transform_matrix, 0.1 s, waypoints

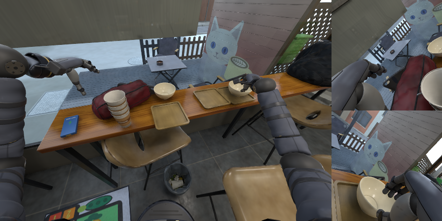R 717 -475 1116, 46 -19 -87, 80 -33 50, 34, tips 15 23 124, 21 71 126, 4 72 125, -13 72 122, -28 74 109. L 549 320 1253, 36 -7 -93, -91 19 -37, 96, tips 15 12 123, 21 -104 125, 4 -107 126, -13 -106 122, -28 -104 102. Base. Head 0 45. Camera 131 0 1494, 71 0 -71, 0 -100 0
right matrix: 0.377 0.803 0.461 0.717 0.926 -0.329 -0.185 -0.475 0.003 0.497 -0.868 1.116; gripper: 0.034; thumb: 0.015 0.023 0.124; index: 0.021 0.071 0.126; middle: 0.004 0.072 0.125; ring: -0.013 0.072 0.122; little: -0.028 0.074 0.109
left matrix: -0.205 -0.909 0.364 0.549 -0.979 0.193 -0.070 0.320 -0.006 -0.371 -0.929 1.253; gripper: 0.096; thumb: 0.015 0.012 0.123; index: 0.021 -0.104 0.125; middle: 0.004 -0.107 0.126; ring: -0.013 -0.106 0.122; little: -0.028 -0.104 0.102
base: 0.000 0.000 0.000
head: 0.001 0.785

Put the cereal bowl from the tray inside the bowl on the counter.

right matrix: 0.374 0.805 0.460 0.721 0.927 -0.324 -0.187 -0.474 -0.002 0.497 -0.868 1.094
left matrix: -0.208 -0.909 0.362 0.549 -0.978 0.194 -0.074 0.320 -0.003 -0.369 -0.929 1.252; thumb: 0.015 0.013 0.123; index: 0.021 -0.106 0.125; middle: 0.004 -0.106 0.125; ring: -0.012 -0.107 0.122; little: -0.028 -0.103 0.103
